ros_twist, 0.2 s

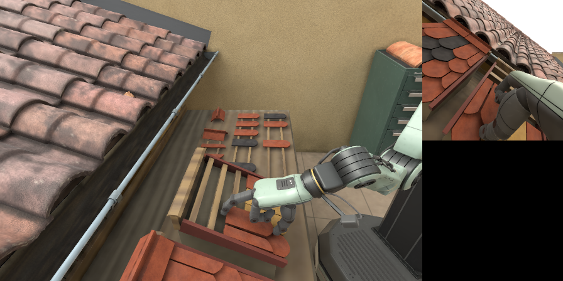R 728 151 960, 31 -8 -95, 89 -33 32, 72, tips 18 7 149, 27 50 76, 5 147 147, -13 45 71. Base. Camera 862 491 1468, -10 -83 -55, -98 18 -10

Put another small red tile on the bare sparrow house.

twist: {linear: {x: 0.000, y: 0.000, z: 0.000}, angular: {x: 0.00, y: 0.00, z: 0.00}}
gripper: {position: 0.081}
thumb: {thumb_x: 0.000, thumb_y: -0.005, thumb_z: 0.000}
index: {index_x: 0.000, index_y: 0.000, index_z: 0.000}
middle: {middle_x: 0.000, middle_y: 0.005, middle_z: -0.005}
ring: {ring_x: 0.000, ring_y: 0.000, ring_z: 0.000}
cmd_vel: {linear: {x: 0.000, y: 0.000}, angular: {z: 0.00}}
